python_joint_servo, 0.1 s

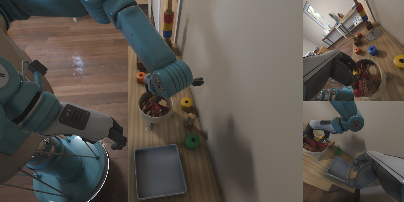R joints 94 27 -74 129 -124 108 -89, 437 -68 244, 0 0 -100, 100 0 0, 36, tips 15 22 124, 24 72 126, 6 72 125. L joints 105 4 -116 58 105 -108 173, 532 148 134, 0 0 -100, 56 -83 0, 15, tips 13 -32 123, 24 -65 125, 6 -59 123. Torso joints 254. Base. Camera 562 -191 586, -7 58 -81, 99 11 -1
right.servo_j([1.639, 0.473, -1.293, 2.258, -2.164, 1.885, -1.549])
right.gripper.move(0.036)
right.move_thumb(0.015, 0.022, 0.124)
right.move_index(0.024, 0.072, 0.126)
right.move_middle(0.006, 0.072, 0.125)
left.servo_j([1.841, 0.078, -2.033, 1.017, 1.835, -1.883, 3.019])
left.gripper.move(0.015)
left.move_thumb(0.013, -0.032, 0.123)
left.move_index(0.024, -0.065, 0.125)
left.move_middle(0.006, -0.059, 0.123)
torso.move(0.254)
base.move(0.000, 0.000, 0.000)

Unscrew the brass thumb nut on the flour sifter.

right.servo_j([1.639, 0.472, -1.294, 2.254, -2.164, 1.883, -1.551])
right.gripper.move(0.037)
right.move_thumb(0.015, 0.021, 0.125)
right.move_index(0.023, 0.072, 0.126)
right.move_middle(0.006, 0.073, 0.125)
left.servo_j([1.841, 0.078, -2.036, 1.003, 1.828, -1.884, 3.007])
left.gripper.move(0.001)
left.move_thumb(0.017, -0.042, 0.120)
left.move_index(0.023, -0.059, 0.123)
left.move_middle(0.006, -0.056, 0.122)
